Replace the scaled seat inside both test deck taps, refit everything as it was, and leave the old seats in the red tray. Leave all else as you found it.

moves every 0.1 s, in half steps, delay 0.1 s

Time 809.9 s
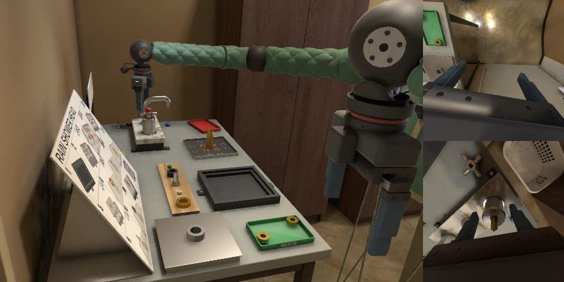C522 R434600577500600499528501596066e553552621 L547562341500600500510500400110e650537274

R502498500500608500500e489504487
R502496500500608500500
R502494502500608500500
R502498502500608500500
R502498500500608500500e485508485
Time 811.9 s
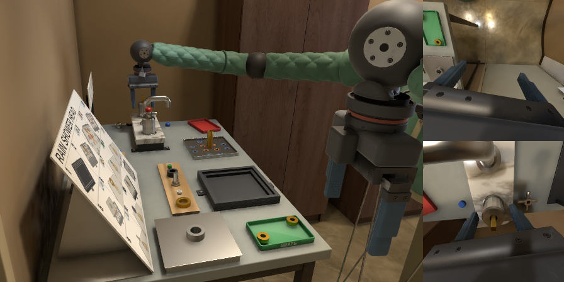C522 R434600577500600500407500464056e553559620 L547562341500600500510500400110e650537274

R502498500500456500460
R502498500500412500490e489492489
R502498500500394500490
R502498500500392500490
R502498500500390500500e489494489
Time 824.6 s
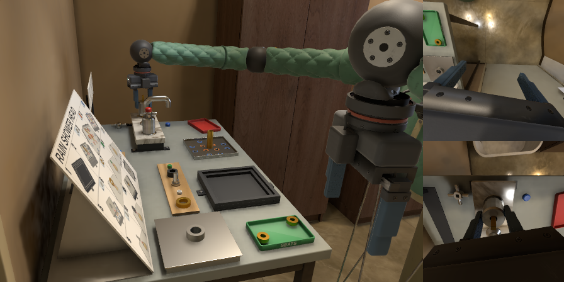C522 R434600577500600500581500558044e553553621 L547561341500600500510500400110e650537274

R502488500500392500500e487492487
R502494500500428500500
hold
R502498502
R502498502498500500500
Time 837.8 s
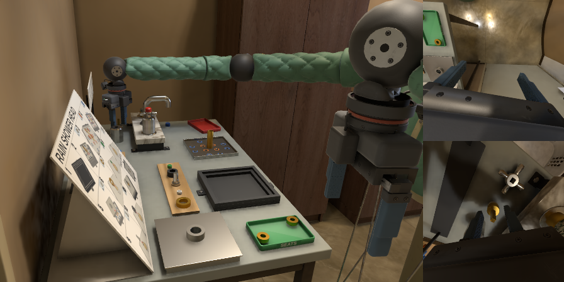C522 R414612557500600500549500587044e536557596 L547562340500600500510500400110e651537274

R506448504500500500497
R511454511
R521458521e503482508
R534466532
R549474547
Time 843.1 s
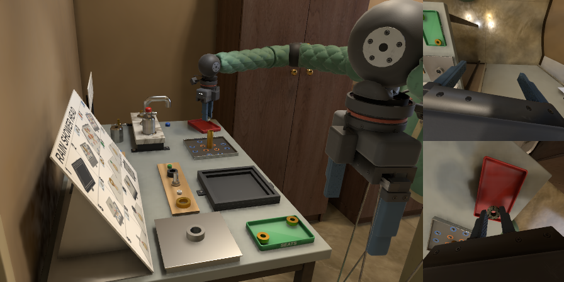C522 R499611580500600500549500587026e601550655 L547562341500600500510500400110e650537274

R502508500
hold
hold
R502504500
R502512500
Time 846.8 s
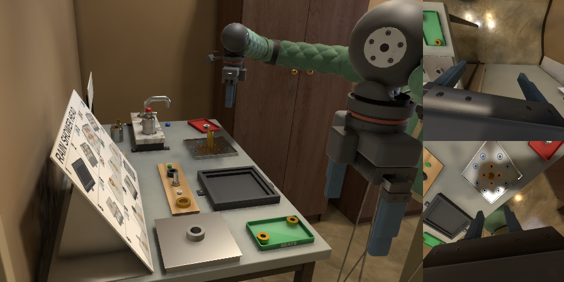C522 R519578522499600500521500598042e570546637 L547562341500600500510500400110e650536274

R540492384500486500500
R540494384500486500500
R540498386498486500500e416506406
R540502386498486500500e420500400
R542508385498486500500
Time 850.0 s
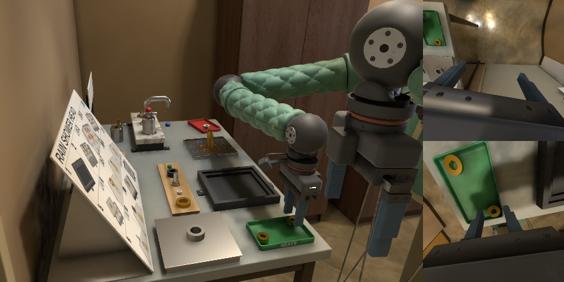C522 R553617420500600500474500596042e520569541 L547562340500600500510500400110e650536274

R502506502
hold
hold
R502496502500498500460
R502496502500498500460
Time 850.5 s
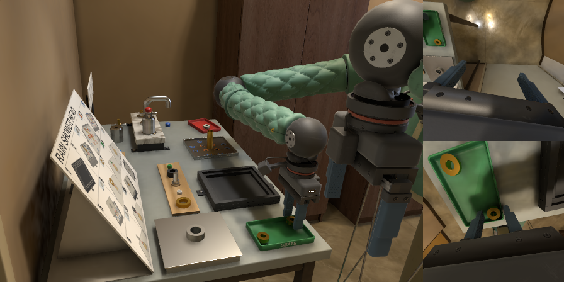C522 R553619420500600500473500596042e520570541 L547562340500600500510500400110e650536274

R502498502500500500462
hold
hold
hold
hold
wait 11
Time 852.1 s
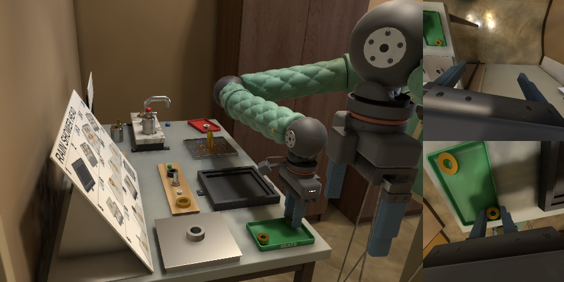C522 R553619420500600500473500596029e520570541 L547562340500600500510500400110e650536274

hold
hold
hold
hold
hold
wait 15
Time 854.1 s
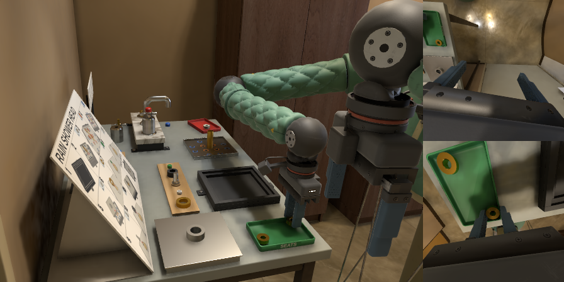C522 R553619420500600500473500596029e520570541 L547562340500600500510500400110e650536274

hold
hold
hold
hold
hold
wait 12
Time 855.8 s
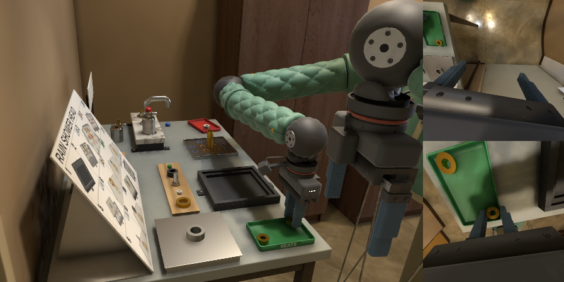C522 R553619420500600500473500596029e520570541 L547562340500600500510500400110e650536274

hold
hold
hold
hold
hold
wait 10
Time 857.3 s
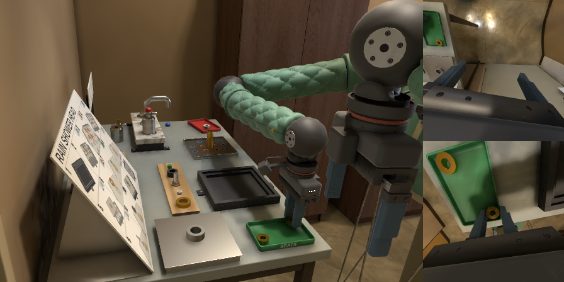C522 R553619420500600500473500596029e520570541 L547562340500600500510500400110e650536274

hold
hold
hold
hold
hold
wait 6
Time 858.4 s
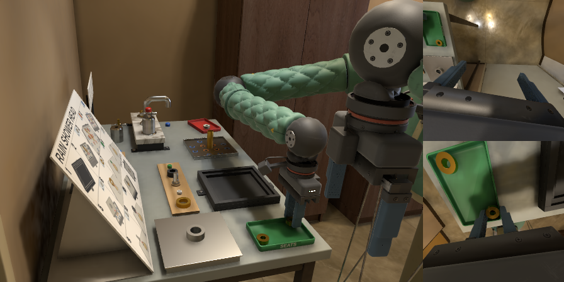C522 R553619420500600500473500596029e520570541 L547562340500600500510500400110e650536274

hold
hold
hold
hold
hold
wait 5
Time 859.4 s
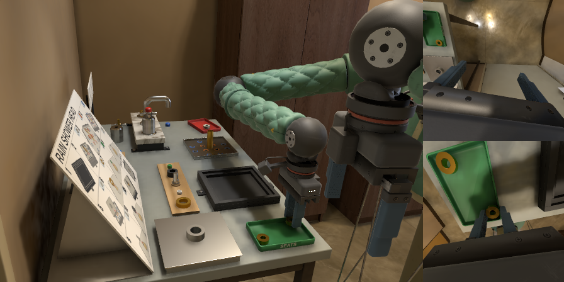C522 R553619420500600500473500596029e520570541 L547562340500600500510500400110e650536274

hold
hold
hold
hold
hold
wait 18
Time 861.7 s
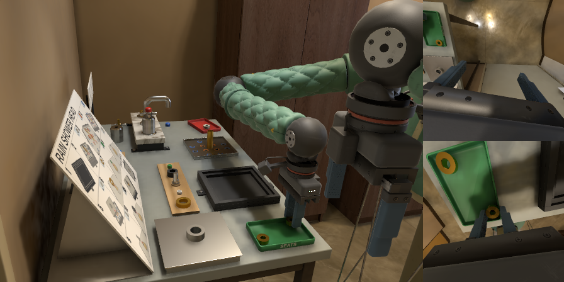C522 R553619420500600500473500596029e520570541 L547562340500600500510500400110e650536274

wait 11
R502498502500500500510
R502498502500500500507
hold
hold
R500494500
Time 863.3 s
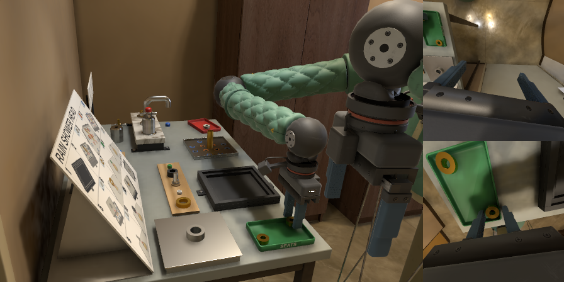C522 R553619420500600500473500596036e520570541 L547562340500600500510500400110e650536274

R498488498
R496486498
hold
hold
R502498502500500500488
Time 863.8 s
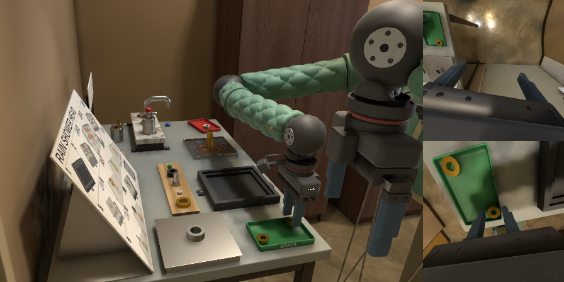C522 R552617419500600500473500596036e520569541 L547562340500600500510500400110e650536274

hold
hold
hold
hold
R502498502500500500497
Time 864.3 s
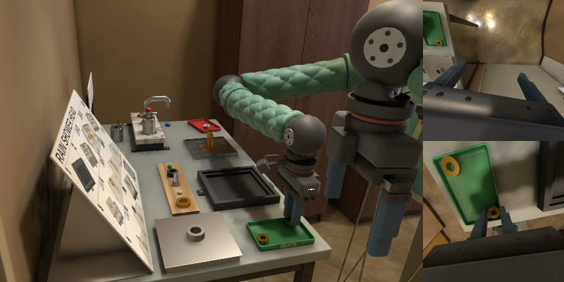C522 R552617419500600500473500596026e520569541 L547562340500600500510500400110e650536274

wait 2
R502496496
R503494490
R503496484
R501498482
R501498486
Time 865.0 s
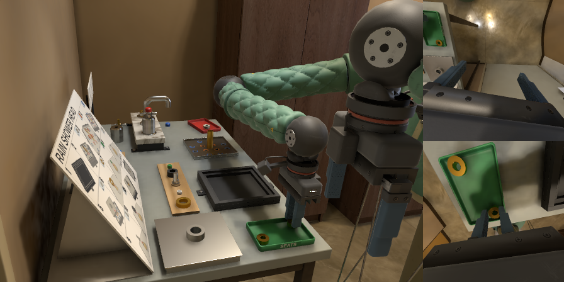C522 R553617416500600500473500596023e520569538 L547562340500600500510500400110e650536274

hold
hold
R504496504500500500514
R506494506
R507494509
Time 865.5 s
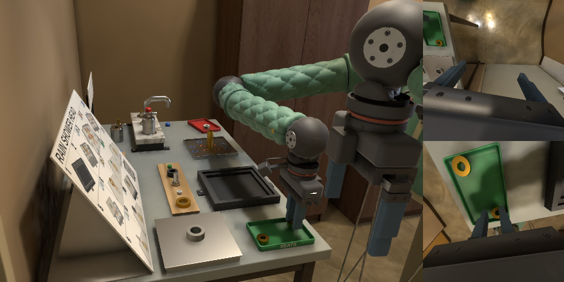C522 R553617415500600500473500596023e520569536 L547562341500600500510500400110e650536274

R505496512
R503502508
R504504504
R502502500
R502500498
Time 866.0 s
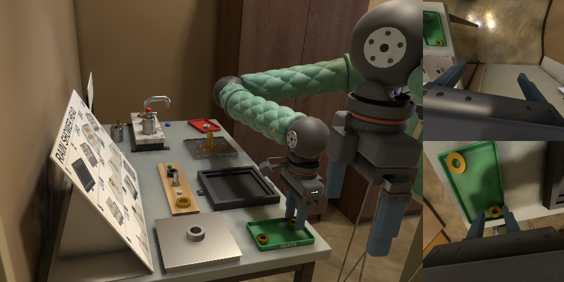C522 R554618417500600500473500596037e520570538 L547562340500600500510500400110e650536274

R504498494
R505498490
R505498488
R505498490
R504496496
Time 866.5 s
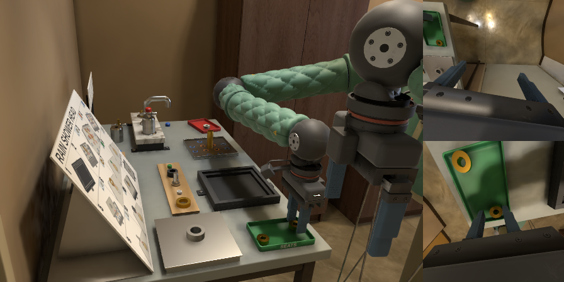C522 R554618414500600501473499596037e520570535 L547562340500600500510500400110e650536274

hold
R502496502498500502500
hold
R502498502500500500500
hold
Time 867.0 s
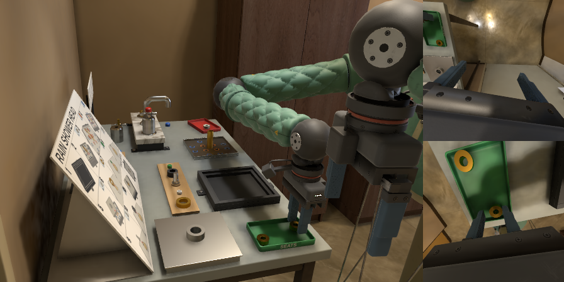C522 R554618414500600500473500596037e520570534 L547562341500600500510500400110e650536274

R502500506
R501502508
R501504508
R500504504
hold
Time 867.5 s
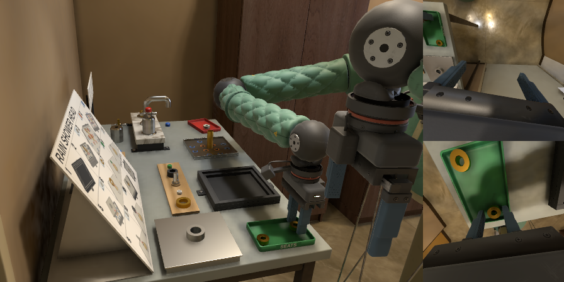C522 R554619415500600500473500596037e520570535 L547562340500600500510500400110e650536274

hold
R504496502500500500463
hold
R502498502
hold
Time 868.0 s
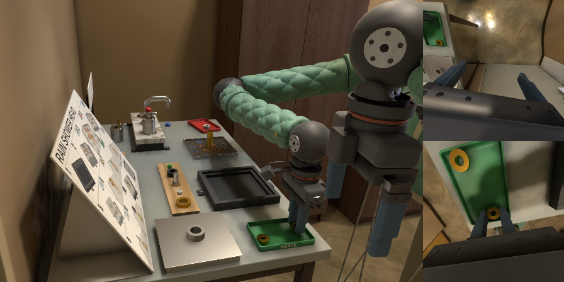C522 R554619415500600500473500596026e520570535 L547562340500600500510500400110e650536274

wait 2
R502486502
R502470502
R502454502
R502444502
R502434500
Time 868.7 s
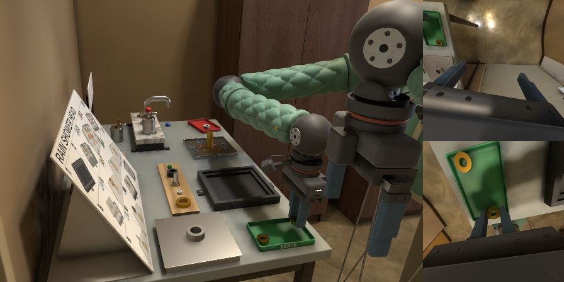C522 R554614415500600500473500596026e519568535 L547562340500600500510500400110e650536274

R500430502
R495430512500502500500
R488430523500506500500
R475432540500508500500e498458536
R462436556500506500500e498420562
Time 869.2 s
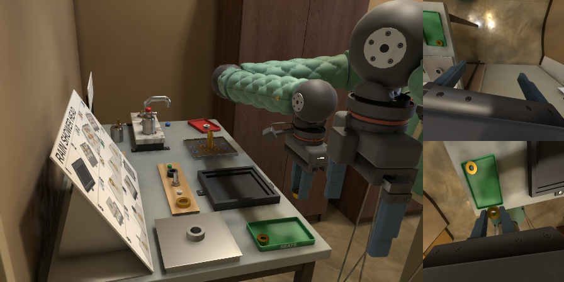C522 R553596417500600500475500597026e518558536 L547562340500600500510500400110e650536274

R451440575500506500500e506426583 Le494502502
R438440590500508500500e516456597
R431448600500506500500e521476602 Le496496500
R427456607500506500500e527484604
R427458607500506500500e529490600
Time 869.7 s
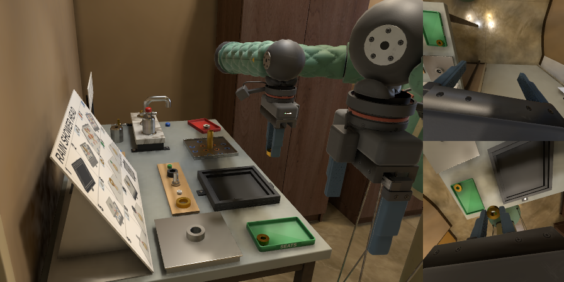C522 R537580437500600500481500598026e520542561 L547561341500600500510500400110e650535274

R427454601502506500500e532482588
R427460603502508500500e536484589
R429462603500508500500 Le492500501
R429466605500506500500
R427468607500506502500
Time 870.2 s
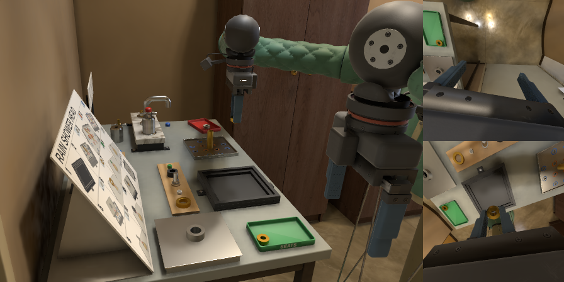C522 R516569466501600500488500599026e531538589 L547562340500600500510500400110e650537274

R429476605500506502500
R427474603502508500500
R427480603502508500500
R427484605500506502500e533496544
R427488607500506502500
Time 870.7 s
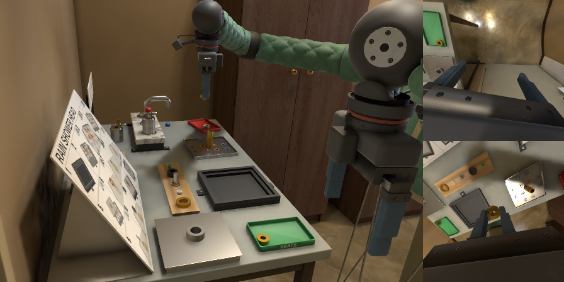C522 R495563494501600500494500600026e542537608 L547562340500600500510500400110e650536274

R429492607500506500500
R429500607502506500500
R427504605502508502500e519504521
R427508603500508502500e513502515
R429512601500506502500e509508511
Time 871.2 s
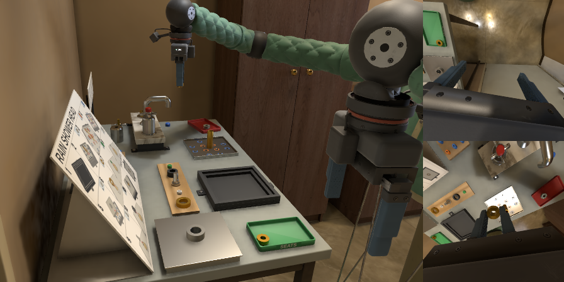C522 R474562523501600500501500600026e551537619 L547562341500600500510500400110e650536274

R427520607500506502500e506510506
R429526603500506500500e502512502
R427532603500508500500e498512498
R425540605502508502500
R431548598502506502500
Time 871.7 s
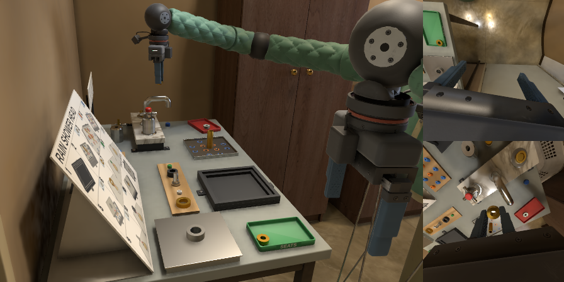C522 R453568552501600500507500600026e554539623 L547561340500600500510500400110e651536274

R436552592500506502500
R449558575500506502500
R462562558502506502500
R473566538502508502500e485524483
R485564521e487518485
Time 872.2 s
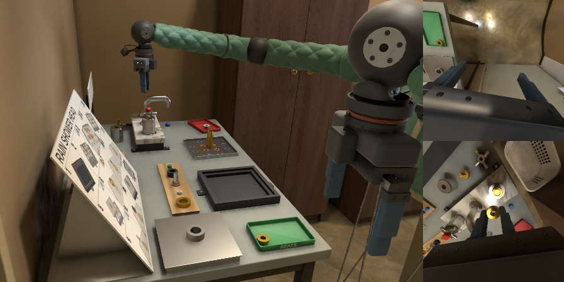C522 R436584574501600500513500599026e553544622 L547562341500600500510500400110e651536274

R493554508500504502500e485522485
R500544500e489524487
R504534498500500500500
R502522500
R502508500
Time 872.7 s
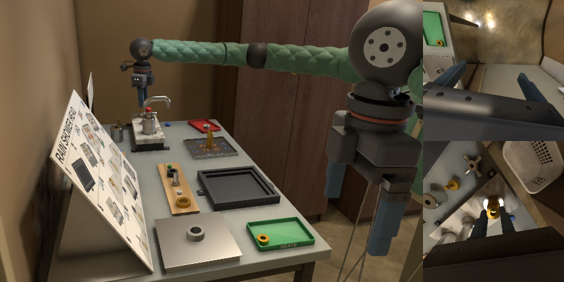C522 R434599577500600500516500599026e553549622 L547562341500600500510500400110e651536274

hold
hold
R502500500
R504504500
R504506500
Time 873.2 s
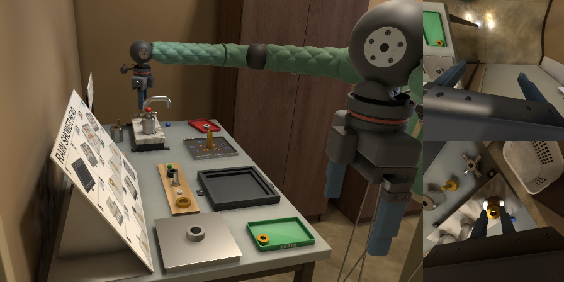C522 R434601577500600500516500599026e553550621 L547562341500600500510500400110e651536274

R502506500
R502508500
R502508502
R502506502
R502508500
